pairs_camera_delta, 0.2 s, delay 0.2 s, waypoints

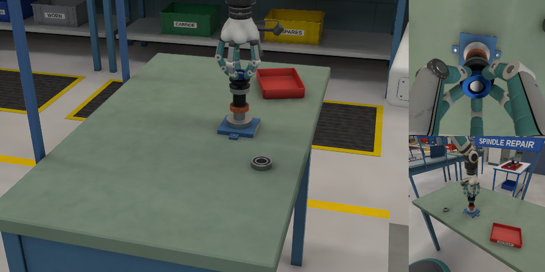R 94 -171 1531, 2 89 46, -90 22 -39, 35, tips 0 -26 145, 24 -8 145, 15 21 146, -15 21 145, -25 -8 146. Base. Camera 724, -2 -89 -46

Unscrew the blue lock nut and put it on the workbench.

position x=+0 y=-2 z=+0 rotation rx=-0.6 ry=-43.5 rz=-22.4 grip=-15 thumb thumb_x=+0 thumb_y=+14 thumb_z=-7 index index_x=-19 index_y=+6 index_z=-10 middle middle_x=-12 middle_y=-17 middle_z=-11 ring ring_x=+13 ring_y=-15 ring_z=-10 little little_x=+20 little_y=+4 little_z=-11 | base forward=-1 left=+1 turn_left=+0.0
